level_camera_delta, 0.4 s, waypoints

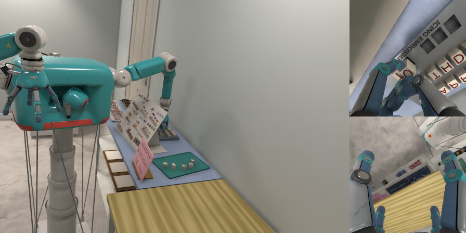R -388 317 763, 0 100 0, 81 0 58, 126, tips 0 -73 123, 72 0 123, 0 72 123, -72 0 123. L 12 711 1670, -1 100 1, -40 -1 92, 0, tips 0 -24 80, 15 0 125, 0 5 97, -15 0 124. Base. Camera 759, 5 34 94, 99 -15 0

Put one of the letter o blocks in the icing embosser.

R500500500500500500500 L499510500499500501500t500500505i486500493m500507489r515500493 B500500500
